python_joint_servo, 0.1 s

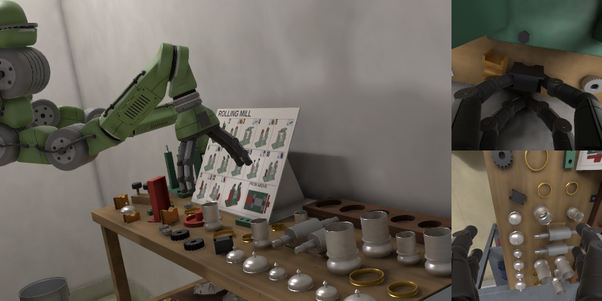R joints 45 -24 91 58 120 148 74, 380 -500 183, 14 -15 -98, 99 1 14, 126, tips 18 -74 147, 18 74 147, -18 74 147, -18 -74 147. L joints -4 42 17 35 34 -96 -52, 721 137 30, 23 -9 -97, -9 99 -12, 29, tips 18 21 146, 18 -23 146, -18 -8 147, -18 5 147. Torso joints 706. Base. Camera -187 -1582 430, 48 86 -16, 85 -50 -17
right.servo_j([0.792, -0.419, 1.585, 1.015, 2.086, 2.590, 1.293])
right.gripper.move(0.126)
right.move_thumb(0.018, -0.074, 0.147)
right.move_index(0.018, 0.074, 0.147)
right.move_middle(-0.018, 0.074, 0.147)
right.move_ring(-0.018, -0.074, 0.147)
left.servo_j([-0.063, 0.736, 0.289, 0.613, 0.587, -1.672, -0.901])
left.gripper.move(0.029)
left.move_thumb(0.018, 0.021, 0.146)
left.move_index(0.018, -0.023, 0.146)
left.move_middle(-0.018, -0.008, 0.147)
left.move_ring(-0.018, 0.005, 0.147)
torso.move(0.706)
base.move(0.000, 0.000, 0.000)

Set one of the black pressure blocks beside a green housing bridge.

left.servo_j([-0.062, 0.727, 0.311, 0.621, 0.599, -1.700, -0.888])
left.gripper.move(0.009)
left.move_thumb(0.018, -0.007, 0.132)
left.move_index(0.018, 0.016, 0.125)
left.move_middle(-0.018, 0.032, 0.118)
left.move_ring(-0.018, -0.035, 0.116)
